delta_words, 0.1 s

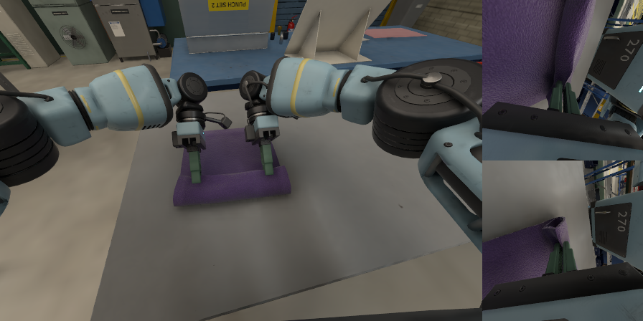R 67 333 266, 12 62 -78, 9 -78 -61, 5. L -105 333 242, 10 63 -77, 10 -78 -62, 5. Base. Head -3 48. Camera 380, 0 74 67, 100 0 0

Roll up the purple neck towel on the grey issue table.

R right 1 up 5 near 4 tipaway 0 close 4 L right 1 up 5 near 3 tipaway 0 close 3 B500500500
